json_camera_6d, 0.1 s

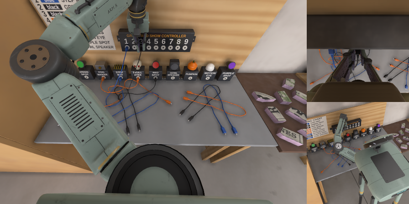R -62 -279 594, -1 40 91, 100 2 0, 13. Base. Head 1 53. Camera 539, 0 -60 -80
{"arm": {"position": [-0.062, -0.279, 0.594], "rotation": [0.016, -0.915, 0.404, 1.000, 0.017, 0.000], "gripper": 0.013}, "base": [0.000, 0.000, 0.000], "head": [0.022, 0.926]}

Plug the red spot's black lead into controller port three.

{"arm": {"position": [-0.061, -0.277, 0.592], "rotation": [0.015, -0.921, 0.390, 1.000, 0.016, -0.002], "gripper": 0.000}, "base": [0.000, 0.000, 0.000], "head": [0.022, 0.926]}
